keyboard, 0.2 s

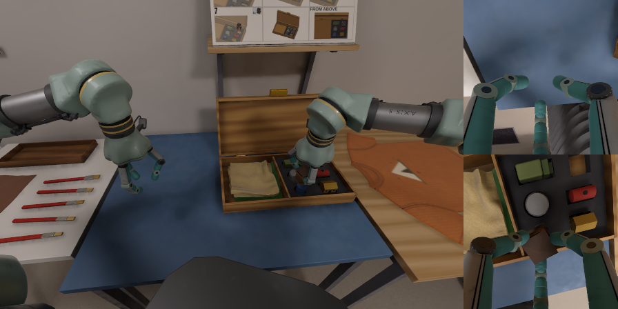R 225 404 402, 9 97 24, 80 7 -59, 35, tips 0 -27 146, 19 12 145, -24 14 147. L -231 360 326, 0 100 0, 88 0 47, 39, tips 0 28 146, 24 -14 146, -24 -14 147. Base. Head 15 40. Camera 521, 0 65 76, 100 0 0

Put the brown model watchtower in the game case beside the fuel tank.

R> d29 w37 e5 x15
